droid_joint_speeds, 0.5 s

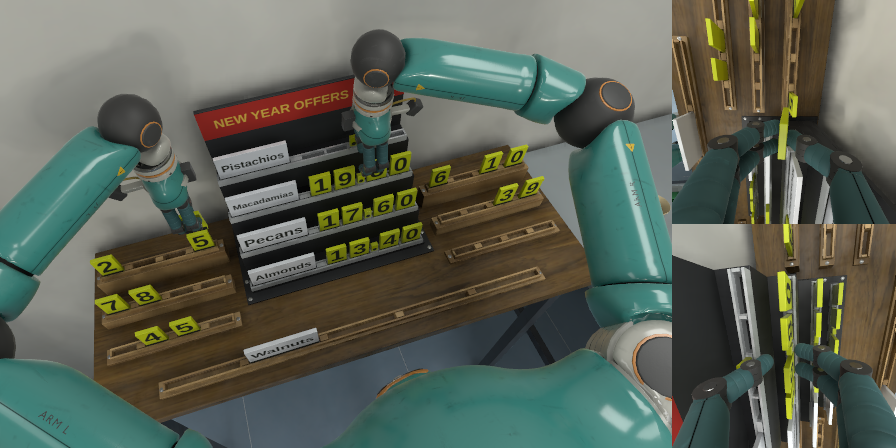R joints 126 50 -72 88 -84 97 67, 559 -71 216, 18 -2 -98, -98 2 -18, 23, tips 0 -20 145, 12 20 146, -12 20 146. L joints 123 78 -77 97 -77 93 46, 541 256 204, 11 0 -99, 99 -3 11, 3, tips 0 9 145, 12 -10 146, -12 -11 146. Torso joints 387. Base. Camera 56 124 803, 54 -14 -83, -31 -95 -4

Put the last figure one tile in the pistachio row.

[-0.18, 0.51, 0.05, 0.07, 0.11, 0.06, -0.46, 0.82, 0.000, 0.000, 0.000, 0.000, 0.000, 0.000, 0.000, 0.000, 0.000, 0.22, -0.36, 0.06, 0.02, 0.01, 0.05, 0.44, 1.00, 0.000, 0.000, 0.000, 0.000, 0.000, 0.000, 0.000, 0.000, 0.000, 0.002, 0.000, 0.000, 0.000]
